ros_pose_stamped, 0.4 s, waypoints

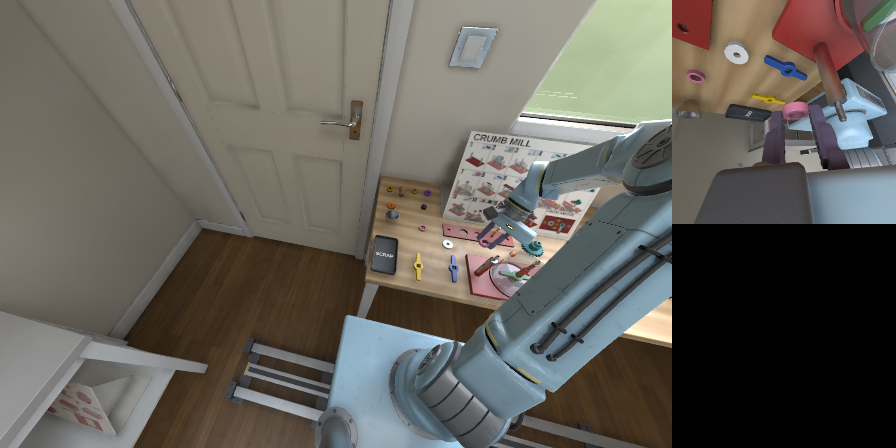R 447 -125 127, -32 32 -89, -70 -71 -1, 25. Base. Camera 12 202 660, 58 14 -80, 23 -97 0
pose: {position: {x: 0.4466, y: -0.1253, z: 0.1273}, orientation: {x: -0.902, y: 0.367, z: 0.211, w: 0.089}}
gripper: {position: 0.0252}
base: {forward: 0.0000, left: 0.0000, turn_left: 0.000}

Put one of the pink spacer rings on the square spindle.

pose: {position: {x: 0.4169, y: -0.2612, z: 0.1691}, orientation: {x: -0.902, y: 0.366, z: 0.212, w: 0.088}}
gripper: {position: 0.0000}
